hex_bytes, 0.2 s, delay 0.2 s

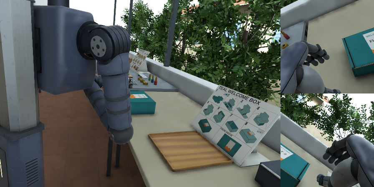R -53 272 978, 63 67 39, 57 -74 35, 32, tips 15 23 124, 21 71 125, 4 70 125, -12 71 122, -28 73 109. L -151 240 1275, 20 96 -19, -88 9 -46, 69, tips 15 -5 125, 21 -89 126, 4 -89 126, -12 -90 122, -28 -92 108. Base. Camera 1234, 3 28 96, 99 -11 0

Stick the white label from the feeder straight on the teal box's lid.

77B88575A80080080000080C79F7F78008558057FF8BA7FE7FF8637F880A8647D78008008008008008000028008008008008008008008008007FF7D68018027F47FC800800800
